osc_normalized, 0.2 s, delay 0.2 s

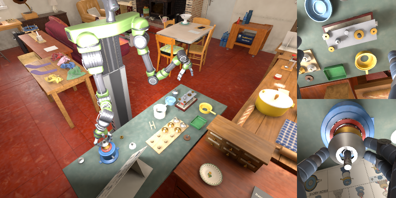R 360 -423 939, -1 -1 -100, 7 100 -1, 51, tips 0 -35 145, 12 33 146, -12 34 146. L 385 480 1067, 0 0 -100, 34 94 0, 126, tips 0 75 145, 12 -74 147, -12 -74 147. Base. Camera 1036 -610 1875, -55 51 -66, 70 72 -3

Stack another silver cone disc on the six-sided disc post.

[0.000, 0.005, -0.014, 0.002, -0.003, -0.003, 0.42, 0.000, 0.000, 0.000, 0.000, 0.000, 0.000, 0.000, 0.000, 0.000, 0.000, 0.000, 0.000, 0.000, 0.000, 0.000, -1.00, 0.000, 0.000, 0.000, 0.000, 0.000, 0.000, 0.000, 0.000, 0.000, 0.000, 0.000, 0.000]
